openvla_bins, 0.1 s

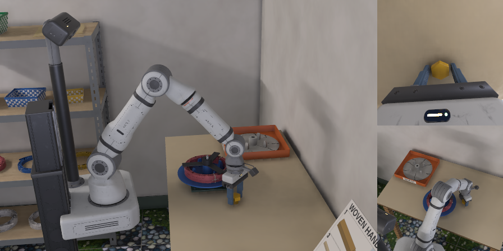R 179 279 1811, 4 92 40, -62 33 -71, 53. Base. Camera 1002, -4 -92 -40

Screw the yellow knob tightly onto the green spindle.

128 129 128 128 128 128 124 128 128 128
